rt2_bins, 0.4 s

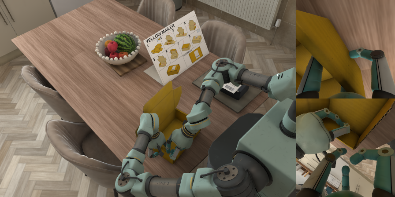R 372 150 110, 26 42 -87, -96 0 -28, 13, tips 0 -5 149, 17 10 108, -16 10 108. L 449 151 12, -12 -7 -99, -12 99 -5, 5, tips 0 18 133, 9 -4 132, -2 -2 135. Base. Camera -47 526 1127, 54 -38 -75, -66 -75 -9

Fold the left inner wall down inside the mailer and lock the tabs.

0 128 127 121 128 128 128 237 128 129 127 128 128 128 128 128 128 128 128 128 128 128 128 255 128 127 126 127 129 127 129 129 126 128 128 128
